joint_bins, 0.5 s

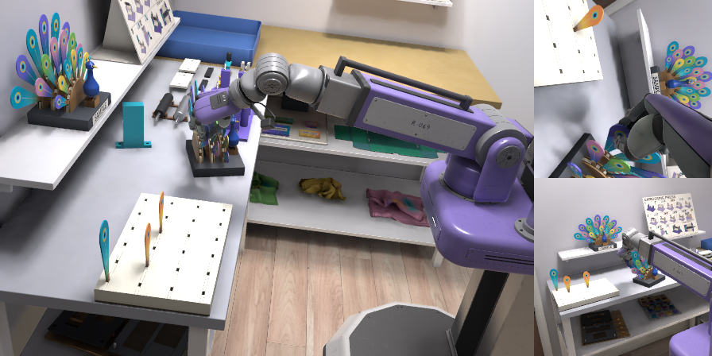R joints -12 104 55 -22 -62 -18, 693 58 109, 17 -51 -84, 93 36 -3, 2, tips 15 38 122, 24 56 121, 6 55 123, -8 29 66, -17 30 57. Torso joints 493. Base. Camera 535 1206 698, 1 -86 -51, -99 -7 11

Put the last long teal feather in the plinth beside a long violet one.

122 141 137 127 114 129 42 128 124 128 128 133 129 128 133 128 127 130 136 128 129 136 128 128 128 128
